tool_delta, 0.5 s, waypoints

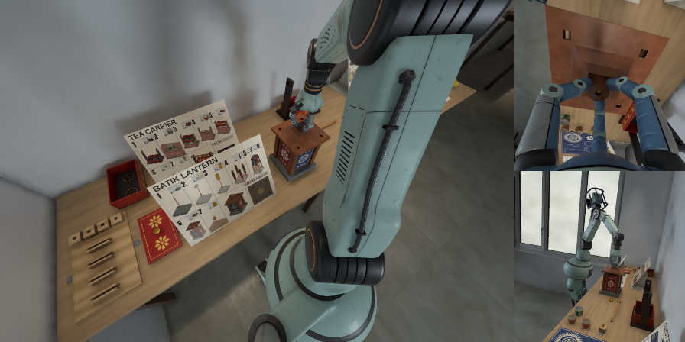R 180 487 531, -1 100 -2, -25 2 97, 24, tips 0 -21 146, 16 11 146, -16 10 146. Base. Head -32 57. Camera 1550, 0 84 54, 100 0 0

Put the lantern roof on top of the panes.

R500500507500500500485t500518491i479486487m520488488 B500500500 E500500
